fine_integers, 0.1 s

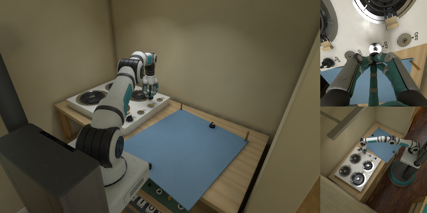R 743 283 155, -1 0 -100, 25 -97 0, 9, tips 0 -12 145, 15 -6 146, 8 14 145, -6 8 146, -18 -6 145. Base. Camera -222 -376 761, 74 44 -51, 52 -85 2
74330,28325,15532,31126,3992,-112,910,0,-1193,14541,1485,-601,14556,821,1357,14504,-567,807,14551,-1773,-593,14534,0,0,0

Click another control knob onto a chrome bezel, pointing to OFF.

74422,28383,14597,31155,4134,-28,0,-200,-400,14060,485,699,13756,721,-43,13804,-357,-705,13676,-182,-28,13556,1,-4,0
